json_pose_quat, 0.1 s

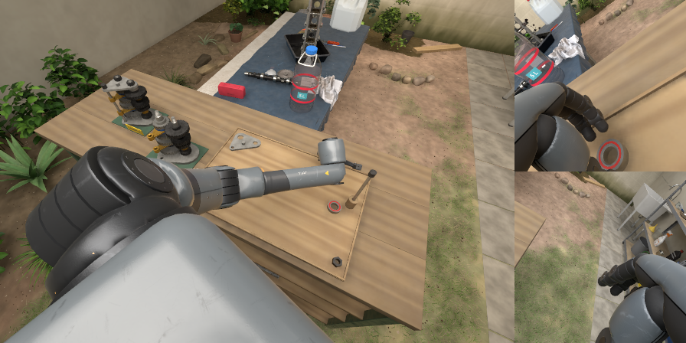R 486 -380 331, 0 0 -100, 100 0 0, 96, tips 17 -13 122, 29 106 123, 6 107 125, -18 107 121. L 666 212 38, 0 0 -100, -92 -40 0, 45, tips 17 -16 124, 26 -77 125, 6 -77 124, -13 -40 67. Base. Head 43 54. Camera 104 50 721, 43 40 -81, 68 -73 0
{"right": {"position": [0.486, -0.380, 0.331], "rotation": [0.000, -0.707, -0.707, 0.000], "gripper": 0.096, "thumb": [0.017, -0.013, 0.122], "index": [0.029, 0.106, 0.123], "middle": [0.006, 0.107, 0.125], "ring": [-0.018, 0.107, 0.121]}, "left": {"position": [0.666, 0.212, 0.038], "rotation": [0.002, 0.837, -0.548, -0.002], "gripper": 0.045, "thumb": [0.017, -0.016, 0.124], "index": [0.026, -0.077, 0.125], "middle": [0.006, -0.077, 0.124], "ring": [-0.013, -0.040, 0.067]}, "base": [0.000, 0.000, 0.000], "head": [0.752, 0.941]}

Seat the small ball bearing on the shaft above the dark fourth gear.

{"left": {"position": [0.665, 0.212, 0.025], "index": [0.027, -0.078, 0.124], "middle": [0.006, -0.078, 0.124]}}
